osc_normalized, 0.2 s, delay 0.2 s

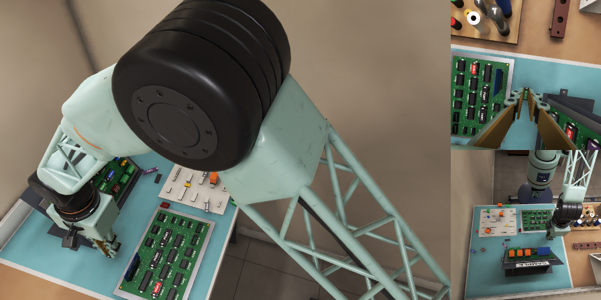R 807 -76 55, 1 0 -100, 100 1 1, 13. Camera 388 162 907, 20 -60 -77, -95 -31 -1

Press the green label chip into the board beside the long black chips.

[-0.286, -0.078, 0.077, 0.000, 0.000, 0.000, 0.90]
